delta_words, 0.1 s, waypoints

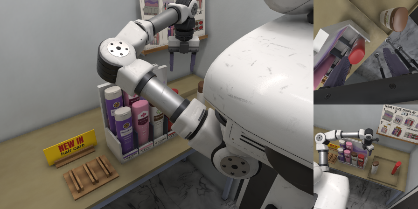R 100 382 815, 0 100 0, 100 0 -2, 68. Base. Camera 701, 0 57 82, 100 0 0

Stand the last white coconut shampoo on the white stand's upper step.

R right 50 down 20 away 20 ccw 35 open 11 B500500500
